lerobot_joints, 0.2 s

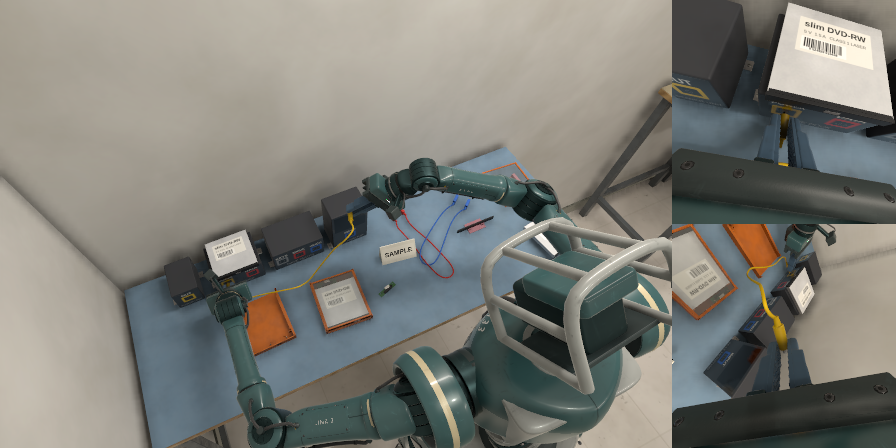R joints 82 8 -66 83 -105 61 -86, 531 149 282, 31 70 -64, 25 59 77, 11. L joints 30 65 -30 77 -113 43 2, 578 519 53, 69 0 -72, 1 -100 1, 11. Torso joints 416. Base. Camera -62 410 1196, 52 -19 -83, -39 -92 -4
{"right_j1.pos": 82.3, "right_j2.pos": 8.3, "right_j3.pos": -65.9, "right_j4.pos": 82.8, "right_j5.pos": -104.9, "right_j6.pos": 61.5, "right_j7.pos": -85.6, "right_grip.pos": 10, "left_j1.pos": 29.5, "left_j2.pos": 64.5, "left_j3.pos": -30.3, "left_j4.pos": 77.3, "left_j5.pos": -112.8, "left_j6.pos": 43.2, "left_j7.pos": 1.9, "left_grip.pos": 10, "t1.pos": 416.3, "forward.pos": 0.0, "left.pos": 0.0, "turn_left.pos": 0.0}

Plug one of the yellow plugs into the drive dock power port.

{"right_j1.pos": 82.3, "right_j2.pos": 8.3, "right_j3.pos": -65.9, "right_j4.pos": 82.9, "right_j5.pos": -104.9, "right_j6.pos": 61.5, "right_j7.pos": -85.5, "right_grip.pos": 0, "left_j1.pos": 28.3, "left_j2.pos": 65.1, "left_j3.pos": -29.9, "left_j4.pos": 78.5, "left_j5.pos": -113.2, "left_j6.pos": 41.5, "left_j7.pos": 2.8, "left_grip.pos": 23, "t1.pos": 416.2, "forward.pos": 0.2, "left.pos": 0.0, "turn_left.pos": 0.0}
